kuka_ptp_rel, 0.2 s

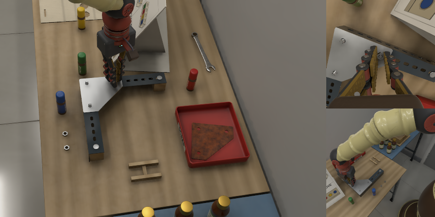R joints -54 33 27 72 0 48 -84, 432 548 67, 0 0 -100, 67 74 0, 12. Torso joints 199. Camera 634 -288 1079, -4 60 -80, 97 20 11

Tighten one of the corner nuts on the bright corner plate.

PTP_REL {A1 -0.04, A2 0.16, A3 -0.09, A4 -0.15, A5 -0.10, A6 0.21, A7 23.15}
GRIP(0.0)
